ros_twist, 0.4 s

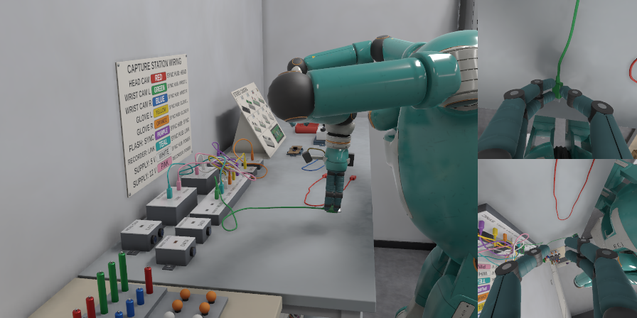R 415 -308 1005, -12 74 -67, -97 7 25, 23, tips 0 -21 145, 12 19 147, -12 19 147. L 283 76 861, 9 1 -100, 13 -99 0, 5, tips 0 12 144, 12 -11 146, -12 -11 147. Base. Camera 201 1284 1275, 25 -94 -24, -97 -25 -3

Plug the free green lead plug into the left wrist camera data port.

right_twist: {linear: {x: 0.000, y: 0.000, z: 0.000}, angular: {x: 0.00, y: 0.00, z: 0.00}}
right_gripper: {position: 0.023}
right_thumb: {thumb_x: 0.000, thumb_y: 0.000, thumb_z: 0.000}
right_index: {index_x: 0.000, index_y: 0.000, index_z: 0.000}
right_middle: {middle_x: 0.000, middle_y: 0.000, middle_z: 0.000}
left_twist: {linear: {x: -0.029, y: -0.010, z: -0.076}, angular: {x: 0.01, y: -0.01, z: 0.01}}
left_gripper: {position: 0.000}
left_thumb: {thumb_x: 0.000, thumb_y: 0.000, thumb_z: 0.000}
left_index: {index_x: 0.000, index_y: 0.000, index_z: 0.000}
left_middle: {middle_x: 0.000, middle_y: 0.000, middle_z: 0.000}
cmd_vel: {linear: {x: 0.000, y: 0.000}, angular: {z: 0.000}}
